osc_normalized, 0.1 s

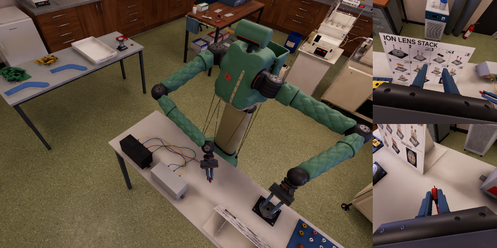R 660 335 105, 39 60 -70, 84 -55 0, 14. L 664 686 335, 74 -1 -67, -1 -100 0, 36. Base. Camera 1249 609 1326, -49 -44 -75, -73 67 8

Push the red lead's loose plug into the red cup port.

[0.034, -0.059, 0.003, 0.002, -0.009, -0.120, 0.99, 0.000, 0.000, 0.000, 0.000, 0.000, 0.000, 0.34, 0.000, 0.000, 0.000]
